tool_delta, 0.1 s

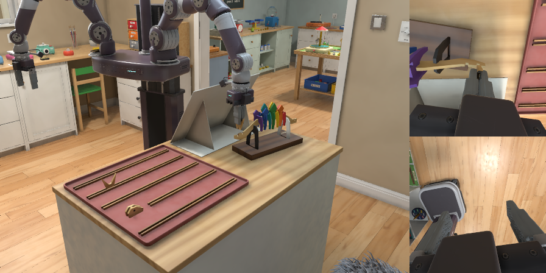R -844 452 1709, 0 100 0, -87 0 50, 94. L 132 493 1328, -1 100 0, -83 -1 -56, 5. Base. Camera 650, 0 39 92, 100 0 0

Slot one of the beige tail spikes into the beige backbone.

R500500500 L494479508500500497495 B500500500
